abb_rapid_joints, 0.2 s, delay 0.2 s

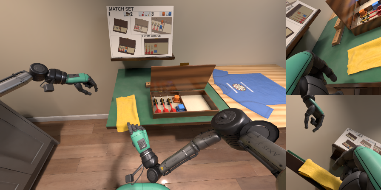R joints 67 16 -135 99 -57 -91 130, 395 65 -4, 78 42 -47, 41 22 88, 33, tips 15 14 124, 15 80 126, 6 44 74, -10 40 66, -22 39 59. L joints 65 67 -63 87 120 -51 -56, 551 274 131, 13 -22 -97, -52 82 -26, 10, tips 15 -29 124, 15 -65 126, 7 -43 74, -10 -40 66, -21 -39 60. Torso joints 273. Base. Head 0 39. Camera 127 0 511, 72 -1 -69, -1 -100 0
T_ROB_R: MoveAbsJ [67.5,15.9,-135.3,99.1,-57.2,-91.4,130.4], vmax, fine, tool0;
T_ROB_R: g_MoveTo 32.9;
T_ROB_R: Set_thumb [14.7,13.9,124.1];
T_ROB_R: Set_index [14.9,80.0,125.5];
T_ROB_R: Set_middle [5.9,43.5,74.3];
T_ROB_R: Set_ring [-9.8,39.8,66.3];
T_ROB_R: Set_little [-21.5,39.2,59.3];
T_ROB_L: MoveAbsJ [64.6,67.1,-63.5,86.9,119.9,-51.3,-56.3], vmax, fine, tool0;
T_ROB_L: g_MoveTo 10.3;
T_ROB_L: Set_thumb [15.4,-28.6,124.2];
T_ROB_L: Set_index [15.1,-64.6,125.6];
T_ROB_L: Set_middle [6.6,-43.4,73.7];
T_ROB_L: Set_ring [-9.8,-39.9,66.2];
T_ROB_L: Set_little [-21.1,-38.7,59.9];
Set_torso [273.3];
Set_base [0.0,0.0,0.0];
Set_head [-0.4,38.6];

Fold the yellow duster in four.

T_ROB_R: MoveAbsJ [65.3,17.5,-131.4,97.8,-59.4,-87.9,129.4], vmax, fine, tool0;
T_ROB_R: g_MoveTo 33.1;
T_ROB_R: Set_thumb [14.8,13.7,124.1];
T_ROB_R: Set_index [14.9,80.2,125.6];
T_ROB_R: Set_middle [6.0,43.5,74.4];
T_ROB_R: Set_little [-21.5,39.3,59.4];
T_ROB_L: g_MoveTo 10.1;
T_ROB_L: Set_thumb [15.3,-28.8,124.2];
T_ROB_L: Set_index [15.0,-64.3,125.6];
T_ROB_L: Set_middle [6.5,-43.6,73.5];
T_ROB_L: Set_ring [-9.9,-40.8,65.8];
T_ROB_L: Set_little [-20.8,-38.6,59.9];
Set_base [0.0,0.1,0.0];
